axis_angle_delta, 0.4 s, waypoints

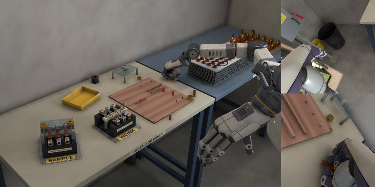R 367 -732 -9, 2 -6 -100, 91 -42 4, 3, tips 18 34 106, 19 59 108, 6 44 71, -10 40 63, -21 39 57. L 527 337 390, 0 0 -100, -100 0 0, 96, tips 15 12 123, 21 -106 124, 4 -106 125, -13 -107 122, -28 -104 102. Base. Camera 836 896 904, -16 -84 -51, -99 17 3

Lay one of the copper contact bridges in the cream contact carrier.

right position: 0.7 0.8 1.5; rotation: 0.01 0.01 1.00 1.5; gripper: 0.0; thumb: 0.1 0.6 -0.3; index: 0.1 -0.7 -0.3; middle: 0.0 0.0 -0.5; ring: 0.0 0.1 -0.5; little: 0.0 0.0 -0.4
left position: 0.0 0.0 0.0
base: 0.0 0.0 0.0
